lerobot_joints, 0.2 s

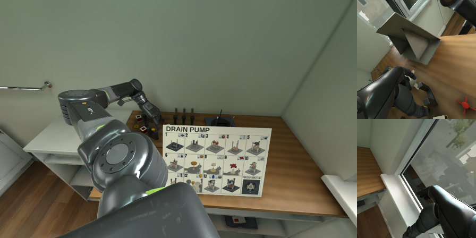R joints 107 49 -65 108 -100 103 -125, 440 -211 1309, 0 0 -100, 100 0 0, 96, tips 15 -12 123, 21 106 124, 4 106 125, -13 107 122, -28 104 102. L joints 105 114 -118 67 126 -85 -110, 129 656 947, 0 0 -100, -53 85 0, 55, tips 15 1 124, 15 -94 125, 6 -43 74, -10 -40 66, -21 -39 60. Torso joints 385. Base. Head 65 41. Camera 25 79 1485, 32 69 -65, 91 -42 0
{"right_j1.pos": 106.8, "right_j2.pos": 49.0, "right_j3.pos": -64.9, "right_j4.pos": 107.9, "right_j5.pos": -99.8, "right_j6.pos": 102.9, "right_j7.pos": -125.1, "right_grip.pos": 100, "right_thumb_x.pos": 14.9, "right_thumb_y.pos": -12.0, "right_thumb_z.pos": 123.1, "right_index_x.pos": 21.1, "right_index_y.pos": 105.6, "right_index_z.pos": 124.2, "right_middle_x.pos": 3.9, "right_middle_y.pos": 106.3, "right_middle_z.pos": 125.3, "right_ring_x.pos": -12.5, "right_ring_y.pos": 106.7, "right_ring_z.pos": 121.6, "right_little_x.pos": -28.1, "right_little_y.pos": 104.4, "right_little_z.pos": 102.2, "left_j1.pos": 104.6, "left_j2.pos": 114.1, "left_j3.pos": -118.4, "left_j4.pos": 67.0, "left_j5.pos": 126.2, "left_j6.pos": -85.0, "left_j7.pos": -110.5, "left_grip.pos": 57, "left_thumb_x.pos": 15.3, "left_thumb_y.pos": 1.1, "left_thumb_z.pos": 124.5, "left_index_x.pos": 15.4, "left_index_y.pos": -94.1, "left_index_z.pos": 125.2, "left_middle_x.pos": 6.1, "left_middle_y.pos": -43.5, "left_middle_z.pos": 74.4, "left_ring_x.pos": -9.6, "left_ring_y.pos": -40.2, "left_ring_z.pos": 65.9, "left_little_x.pos": -21.1, "left_little_y.pos": -39.0, "left_little_z.pos": 59.7, "t1.pos": 384.7, "forward.pos": 0.0, "left.pos": 0.0, "turn_left.pos": 0.0, "pan.pos": 65.1, "tilt.pos": 40.8}

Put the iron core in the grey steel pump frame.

{"right_j1.pos": 106.9, "right_j2.pos": 48.9, "right_j3.pos": -64.9, "right_j4.pos": 107.9, "right_j5.pos": -99.8, "right_j6.pos": 102.9, "right_j7.pos": -125.1, "right_grip.pos": 100, "right_thumb_x.pos": 14.9, "right_thumb_y.pos": -12.0, "right_thumb_z.pos": 123.1, "right_index_x.pos": 21.1, "right_index_y.pos": 105.6, "right_index_z.pos": 124.3, "right_middle_x.pos": 3.9, "right_middle_y.pos": 106.3, "right_middle_z.pos": 125.3, "right_ring_x.pos": -12.6, "right_ring_y.pos": 106.7, "right_ring_z.pos": 121.6, "right_little_x.pos": -28.2, "right_little_y.pos": 104.3, "right_little_z.pos": 102.2, "left_j1.pos": 107.0, "left_j2.pos": 112.9, "left_j3.pos": -124.5, "left_j4.pos": 64.8, "left_j5.pos": 127.9, "left_j6.pos": -82.7, "left_j7.pos": -113.4, "left_grip.pos": 57, "left_thumb_x.pos": 15.3, "left_thumb_y.pos": 1.1, "left_thumb_z.pos": 124.5, "left_index_x.pos": 15.4, "left_index_y.pos": -93.6, "left_index_z.pos": 125.3, "left_middle_x.pos": 6.1, "left_middle_y.pos": -43.3, "left_middle_z.pos": 74.4, "left_ring_x.pos": -9.6, "left_ring_y.pos": -40.2, "left_ring_z.pos": 66.2, "left_little_x.pos": -20.9, "left_little_y.pos": -39.0, "left_little_z.pos": 59.8, "t1.pos": 384.7, "forward.pos": 0.0, "left.pos": 0.1, "turn_left.pos": 0.0, "pan.pos": 65.1, "tilt.pos": 40.8}
